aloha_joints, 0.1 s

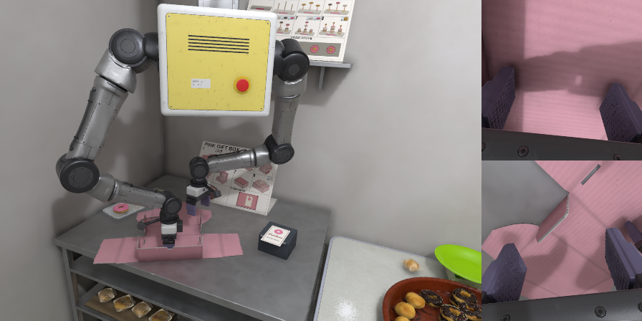R joints 26 12 -97 95 24 -81 41, 193 36 114, 0 0 -100, -79 62 0, 83. L joints -16 29 -59 96 0 -63 -27, 87 147 22, 0 1 -100, 100 -1 0, 90. Torso joints 695. Base. Camera -911 87 722, 92 -18 -34, -17 -98 5
[-0.276, 0.506, -1.032, 1.670, 0.002, -1.106, -0.476, 0.95, 0.446, 0.209, -1.687, 1.666, 0.424, -1.418, 0.719, 0.89, 0.695, 0.000, 0.000, 0.000]

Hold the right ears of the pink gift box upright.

[-0.273, 0.500, -1.033, 1.636, 0.003, -1.076, -0.477, 0.95, 0.520, 0.213, -1.775, 1.675, 0.476, -1.378, 0.491, 1.00, 0.694, 0.000, 0.000, 0.000]
